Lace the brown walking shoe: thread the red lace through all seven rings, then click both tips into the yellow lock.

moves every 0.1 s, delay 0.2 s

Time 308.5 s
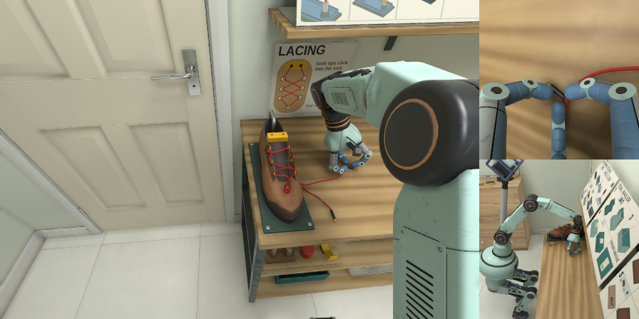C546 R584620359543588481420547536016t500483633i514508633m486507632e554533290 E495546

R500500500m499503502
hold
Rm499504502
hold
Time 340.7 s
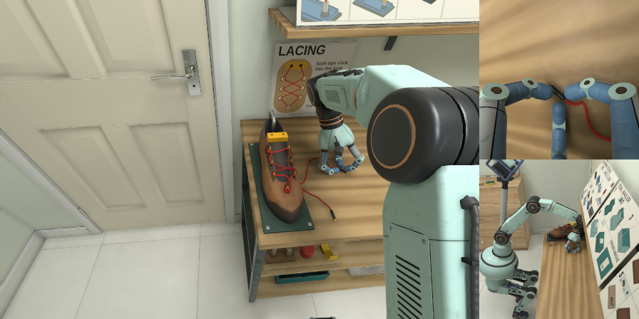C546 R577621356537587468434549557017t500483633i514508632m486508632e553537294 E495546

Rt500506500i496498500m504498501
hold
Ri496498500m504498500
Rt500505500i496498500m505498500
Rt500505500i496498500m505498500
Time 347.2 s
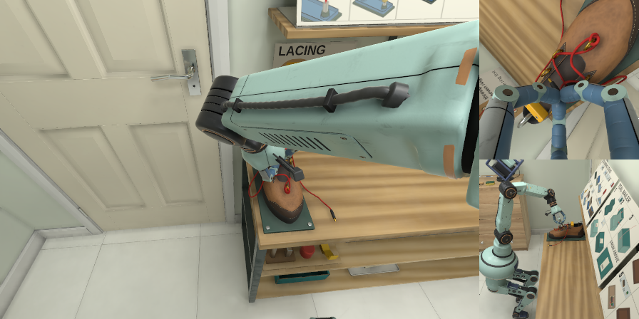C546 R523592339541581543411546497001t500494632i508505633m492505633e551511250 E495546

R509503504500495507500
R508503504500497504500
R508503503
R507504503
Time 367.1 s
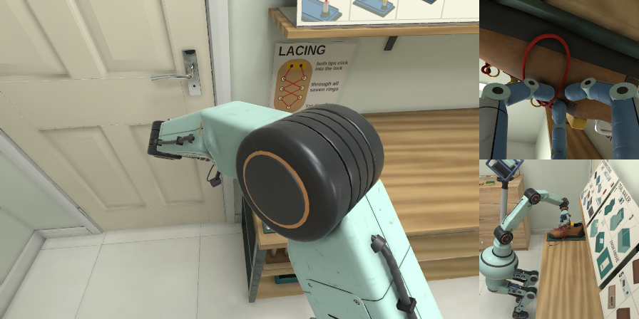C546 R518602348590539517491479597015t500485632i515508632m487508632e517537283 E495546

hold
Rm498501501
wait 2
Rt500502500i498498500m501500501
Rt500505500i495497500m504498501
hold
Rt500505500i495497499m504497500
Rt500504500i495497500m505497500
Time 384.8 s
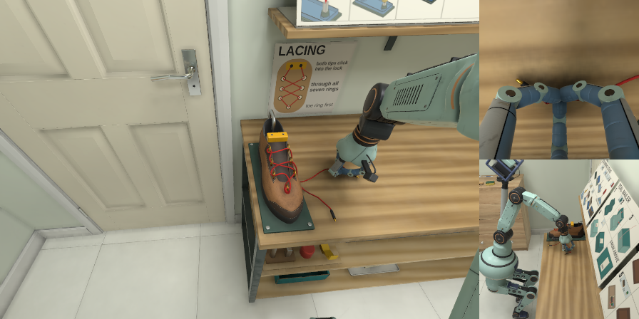C546 R576620354499599515413492549000t500495634i507504635m493505635e557518269 E495546

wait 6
Rt500501497i496498495m504497495
Rt500493498i503502497m497501497
Rt500489499i507504498m493504498
Ri507505499m492504499
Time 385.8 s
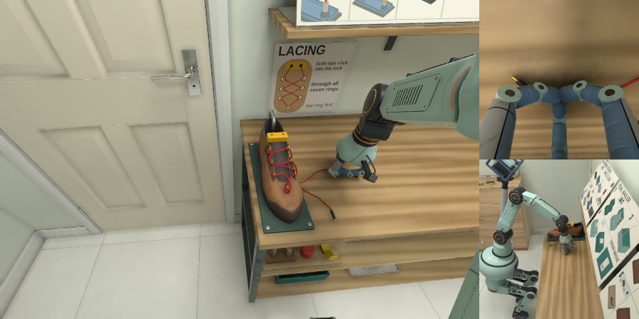C546 R576620354499599515413492549000t500494633i507504634m493505634e558518269 E495546

Rm494503501
hold
hold
hold
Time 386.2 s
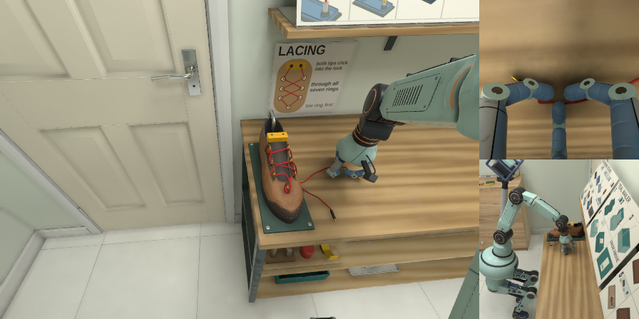C546 R576620354499599515413492549016t500484633i514508632m486508632e558518269 E495546

hold
hold
Ri500499500
hold
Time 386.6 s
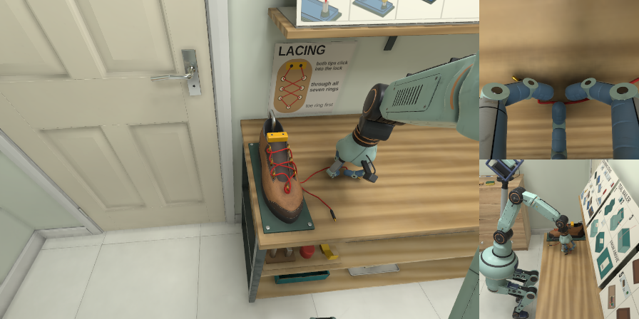C546 R576620354499599515413492549017t500484633i515509632m485508633e558518269 E495546

hold
hold
R500494500
R501488500499501499500
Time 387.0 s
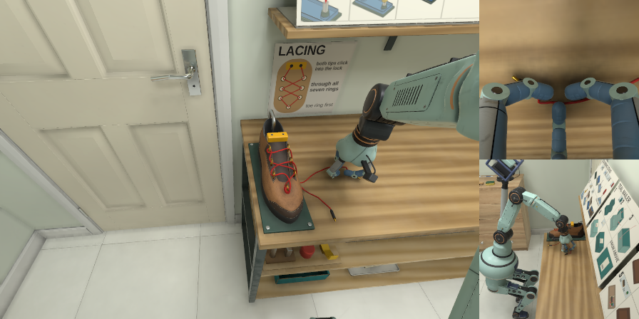C546 R576620354499599515413492549017t500484633i515508632m485508633e558518269 E495546

R503487501493506495500
R506490503486511491500
R508494505483515488500
R509497505482517486500
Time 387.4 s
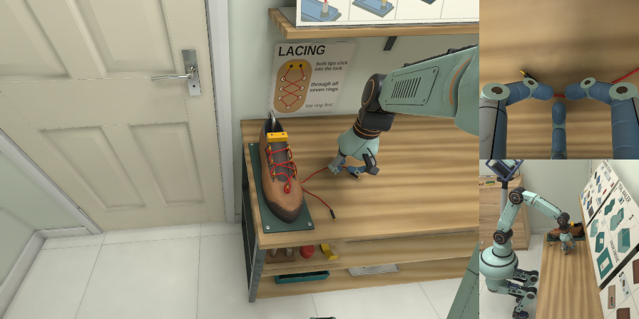C546 R577616354505600508416500554017t500484633i515508632m485508633e557518269 E495546

R509499504481517486500
R509500504481517487500
R508501504484514489500
R506501503488510491500
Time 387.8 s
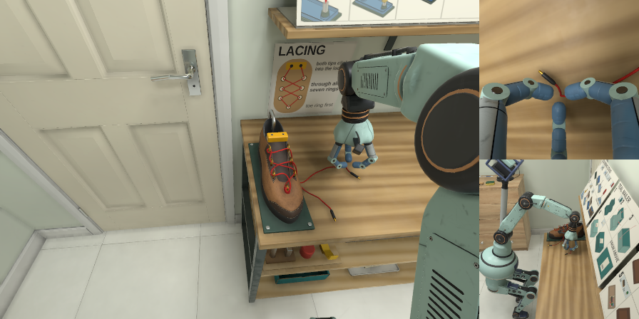C546 R581614355522595478435531569017t500484633i515508632m485508633e557527283 E495546

R503500501493506495500
hold
hold
R504509493500496499500
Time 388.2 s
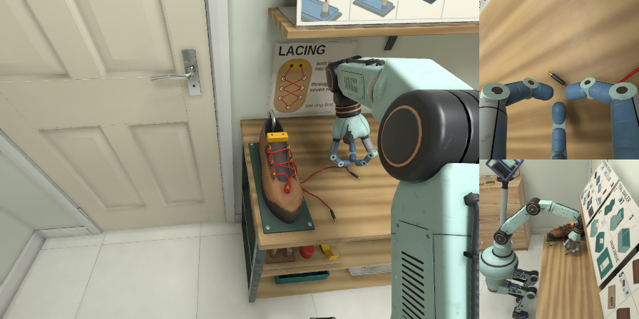C546 R583614355528588461448548571017t500484633i515508632m485508633e558538295 E495546

R507517488500494499500
R505517491500496500500
R502513497
R500508500500499500500
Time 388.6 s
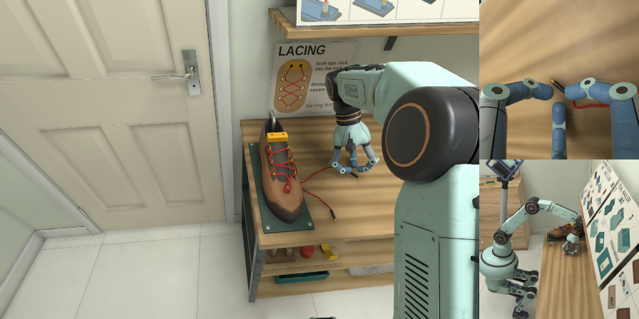C546 R585618352530588463445548568017t500484633i515508632m485508633e558536294 E495546

hold
hold
Rt500505500i496499501m504499501
hold
Rt500505500i496498501m504499501
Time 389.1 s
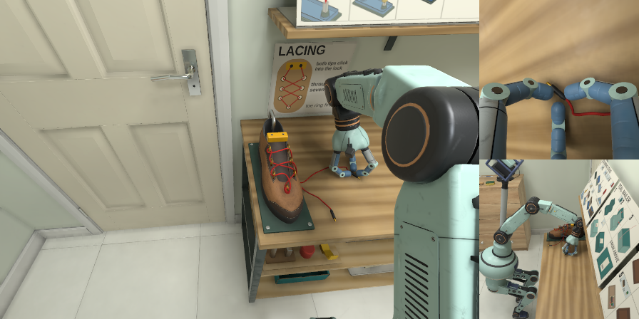C546 R585621352531588463444548567016t500484633i514508632m485507632e558536293 E495546

Rt500505500i496498500m505498500
Rt500505500i495498500m505498500
Rt500505500i495498500m505498500
Rt500505500i499500499m501500499
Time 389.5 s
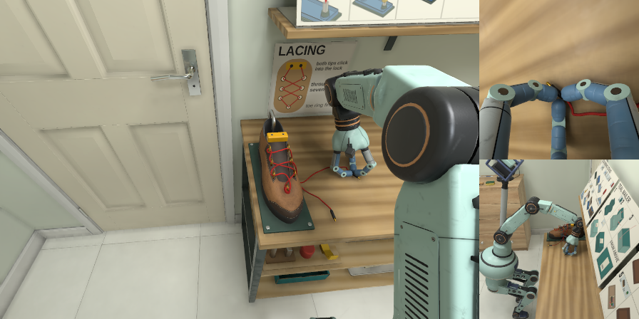C546 R585621352531588463444548567006t500490633i510505633m490505633e558536293 E495546

Rt500501499i497498497m504498497
R501501499t500501498i495497495m505497495
R500500500i495497496m505497496
hold
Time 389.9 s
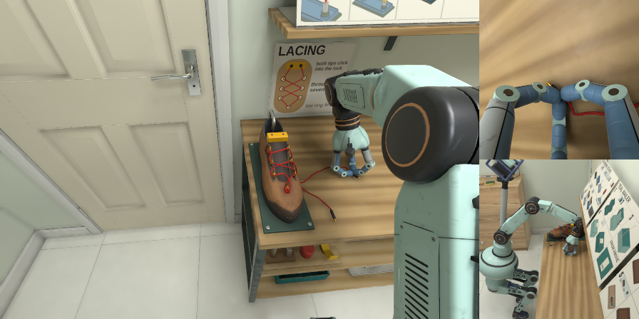C546 R585621352531588463444548567003t500494632i510506634m491505634e558536294 E495546

R500500500
hold
hold
R500498500
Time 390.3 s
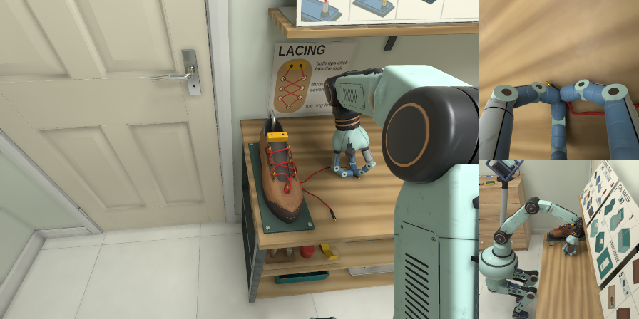C546 R585621352531588463444548567002t500493631i509505633m491504633e558536293 E495546

R500495500
R499492500503502501500
R498491499507504503500
R496492498513508506500
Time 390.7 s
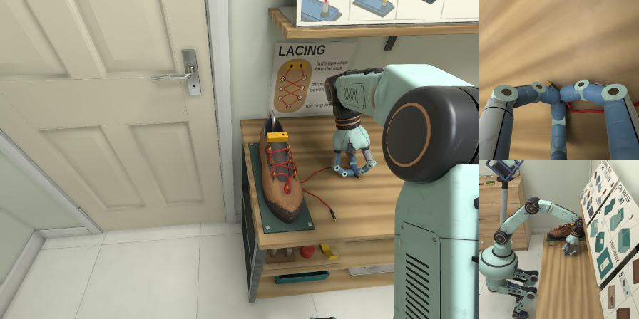C546 R585620352531588463444548567002t500493631i509504633m491504633e558536293 E495546

R493493497519512508500
R493493497521515509500
R492492496521516509500
R492491495518518509500
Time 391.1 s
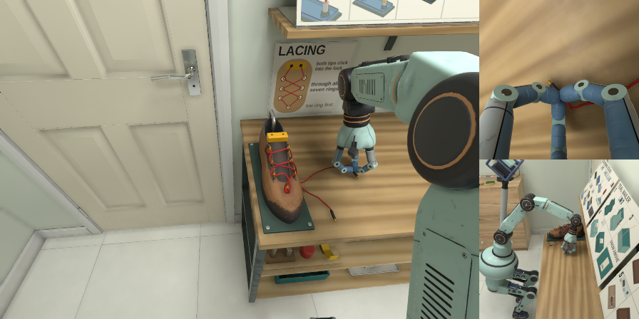C546 R583617352520595477450530581001t500493631i509504633m491504633e558528284 E495546

R490489492515521508500
R490486490508524506500
R490484488501526506500
R491484487498527506500
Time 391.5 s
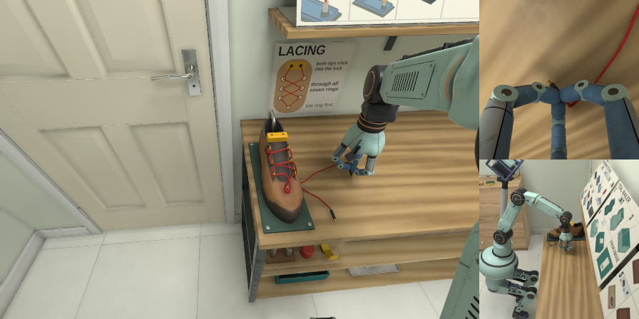C546 R579613350505600501473501596001t500493631i509504633m491504633e558519270 E495546

R490484487498527506500
R489483488498527506500
R488482490498526507500
R488482493498526508500
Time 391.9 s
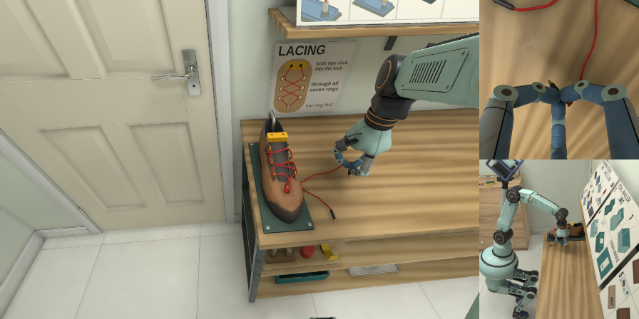C546 R575606345497600501513499599001t500493631i509504633m491504633e556515264 E495546

R487482495499526509500
R486482498501526510500
R484481500502525511500
R483481502502524512500
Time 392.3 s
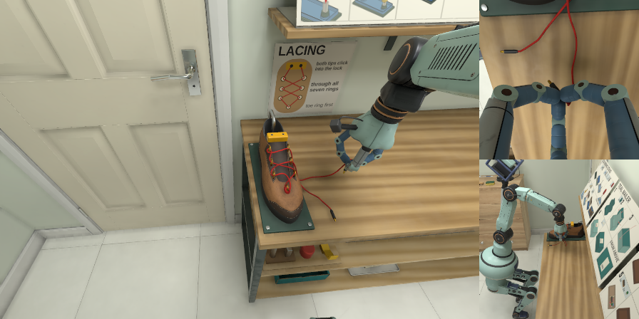C546 R569598342486599502550505587001t500493631i509504633m491504633e555513258 E495546

R482481504503525513500
R482481505504525513500
R482481505504524513500
R478484505504523513500
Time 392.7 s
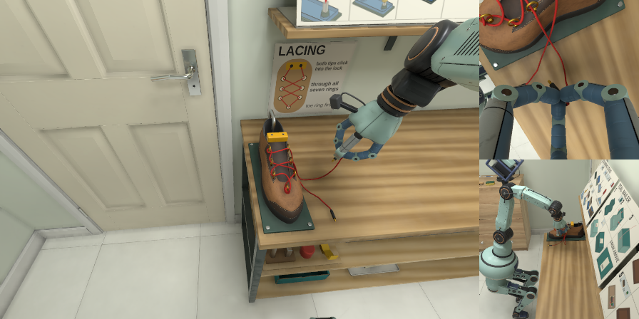C546 R561590343472595514577514562001t500493631i509504633m491504633e554511252 E495546

R474489505504522514500
R469498504504517514500
R467506503505512513500
R467511503505508512500
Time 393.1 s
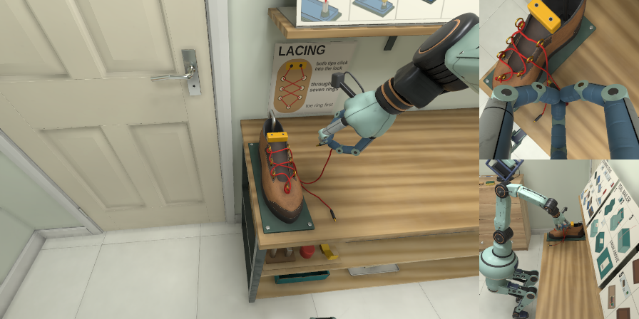C546 R551583345462587531590528533001t500493631i509504633m491504633e552509244 E495546

R468514502505505510500
R473513501504503508500
R480510500503502506500
R490505501502501504500
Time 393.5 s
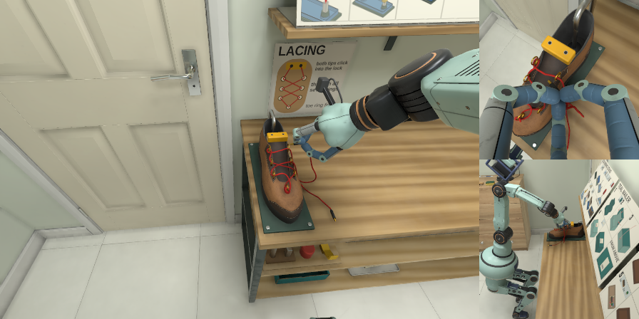C546 R537586347453577542588542522001t500493631i509504633m491504633e551508239 E495546

hold
R500501500500500500500
hold
hold
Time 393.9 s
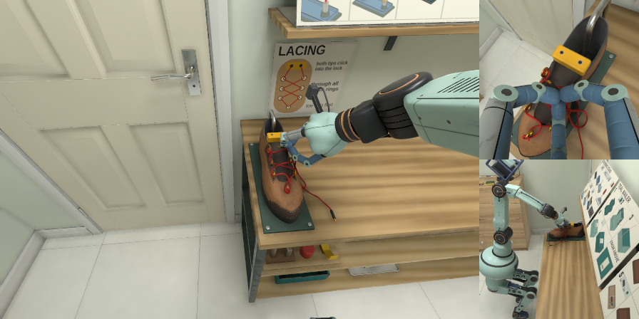C546 R531589347449573545586546522001t500493631i509504633m491504633e551508239 E495546

hold
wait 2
R496501501500502496500
R492503501499504492500
R490503502499505491500
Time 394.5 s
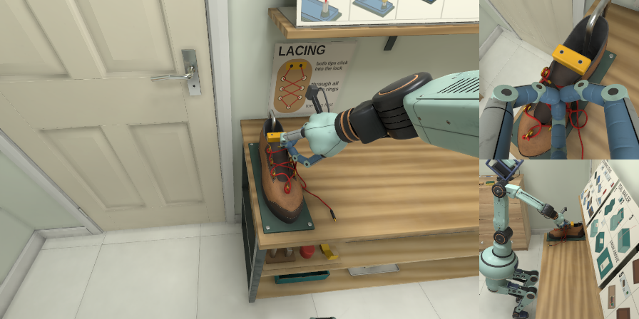C546 R531589347450574546586546521001t500493631i509504633m491504633e551508239 E495546

R489504503500504492500
R490503503500502495500
R491503502500501498500
R492503503
